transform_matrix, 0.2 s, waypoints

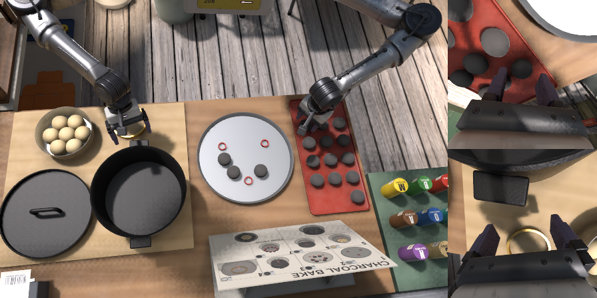R 510 -304 88, 38 16 -91, 39 -92 0, 94. L 443 272 59, 0 0 -100, -71 -71 0, 54. Base. Camera 951 -84 1075, -37 6 -93, 2 100 6
right matrix: 0.838 0.387 0.385 0.510 0.352 -0.922 0.161 -0.304 0.417 0.000 -0.909 0.088; gripper: 0.094
left matrix: 0.708 -0.706 -0.001 0.443 -0.706 -0.708 0.003 0.272 -0.003 -0.002 -1.000 0.059; gripper: 0.054
base: 0.000 0.000 0.000

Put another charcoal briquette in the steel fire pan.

right matrix: 0.838 0.387 0.385 0.510 0.352 -0.922 0.161 -0.304 0.417 0.000 -0.909 0.089
left matrix: 0.714 -0.700 -0.001 0.444 -0.700 -0.714 0.004 0.272 -0.003 -0.002 -1.000 0.039
